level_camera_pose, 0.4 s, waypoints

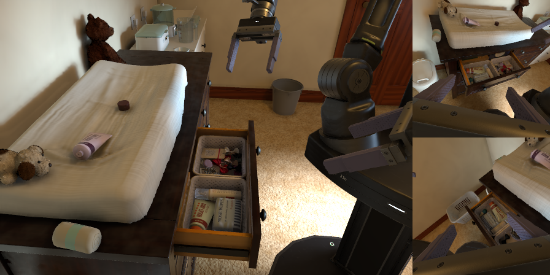R 122 334 837, -24 68 -69, -86 18 48, 110. L 243 318 438, -56 67 49, 62 -5 78, 110. Camera 746, 0 56 83, 100 0 0
R530583459476568431414518548110 L561579359444567549562495578110

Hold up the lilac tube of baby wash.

R526585458475567430412515545110 L561580359
